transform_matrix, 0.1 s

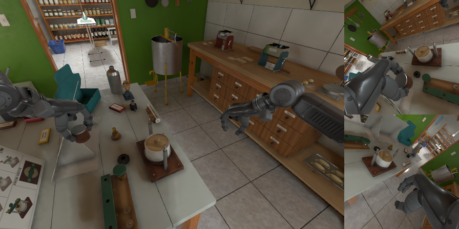R 497 -281 243, 1 0 -100, 71 70 1, 29, tips 15 25 125, 24 69 126, 6 69 125, -10 40 66, -21 39 59. L 454 238 322, 0 0 -100, -87 49 0, 36, tips 15 -21 124, 24 -73 125, 6 -72 125, -10 -43 56, -22 -42 51. Base. Camera 80 -9 664, 78 -8 -62, -10 -99 0
right matrix: -0.702 0.712 0.013 0.497 0.712 0.702 -0.002 -0.281 -0.010 0.008 -1.000 0.243; gripper: 0.029; thumb: 0.015 0.025 0.125; index: 0.024 0.069 0.126; middle: 0.006 0.069 0.125; ring: -0.010 0.040 0.066; little: -0.021 0.039 0.059
left matrix: -0.486 -0.874 -0.002 0.454 -0.874 0.486 0.003 0.238 -0.002 0.004 -1.000 0.322; gripper: 0.036; thumb: 0.015 -0.021 0.124; index: 0.024 -0.073 0.125; middle: 0.006 -0.072 0.125; ring: -0.010 -0.043 0.056; little: -0.022 -0.042 0.051
base: 0.000 0.000 0.000

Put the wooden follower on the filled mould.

right matrix: -0.704 0.710 0.007 0.452 0.710 0.704 0.000 -0.292 -0.005 0.004 -1.000 0.283
left matrix: -0.471 -0.882 0.005 0.482 -0.882 0.471 0.003 0.187 -0.005 -0.003 -1.000 0.295; gripper: 0.021; thumb: 0.016 -0.037 0.121; index: 0.023 -0.064 0.123; middle: 0.006 -0.065 0.123; ring: -0.010 -0.042 0.056; little: -0.021 -0.042 0.051
